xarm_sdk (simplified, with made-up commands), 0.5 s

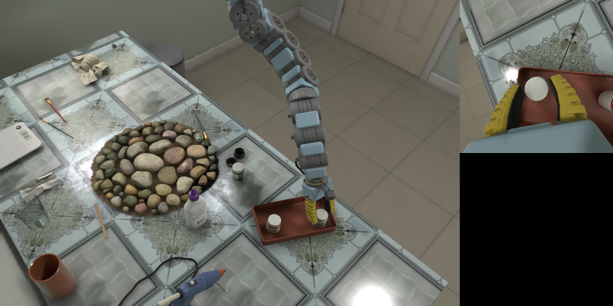R 156 484 57, 4 43 -90, 100 -9 0, 51. Base. Camera 773 785 1085, -40 -51 -76, -79 61 1
arm.set_servo_cartesian([156.4, 483.9, 57.2, 180.0, -25.8, 84.7])
arm.set_gripper_position(475)
base.move(0.0, 0.0, 0.0)

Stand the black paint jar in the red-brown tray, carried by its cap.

arm.set_servo_cartesian([156.6, 483.5, 73.7, 180.0, -25.7, 84.7])
arm.set_gripper_position(549)
base.move(0.0, 0.2, 0.0)
